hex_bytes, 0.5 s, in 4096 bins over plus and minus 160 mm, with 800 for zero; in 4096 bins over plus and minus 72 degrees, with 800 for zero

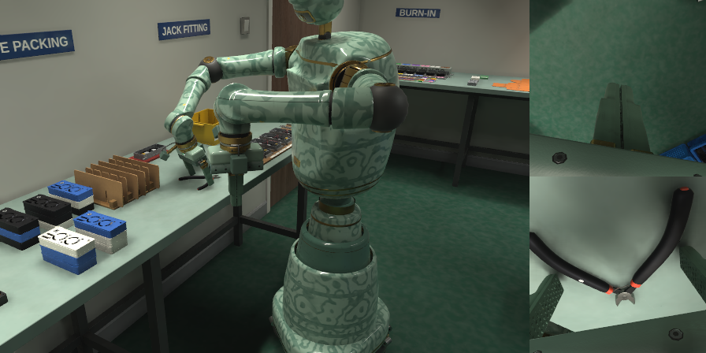R -218 588 1407, 26 95 19, -64 3 77, 109. L -61 419 872, -1 100 0, 97 1 26, 0. Base. Camera 607, 0 38 92, 100 0 0

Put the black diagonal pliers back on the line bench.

7A87F4700800800800016800800800800800800F45800800800
